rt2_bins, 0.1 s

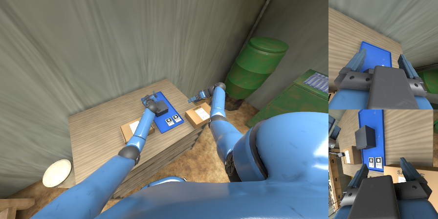R 622 -428 958, 30 63 -72, 30 -77 -56, 94. L 760 -93 981, 92 -9 -39, 10 -89 44, 94. Base. Head -17 52. Camera 103 -22 1631, 59 -18 -79, -29 -96 0

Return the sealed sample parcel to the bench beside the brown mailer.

0 131 123 130 125 132 124 1 118 113 121 127 150 116 0 128 128 128 128 128
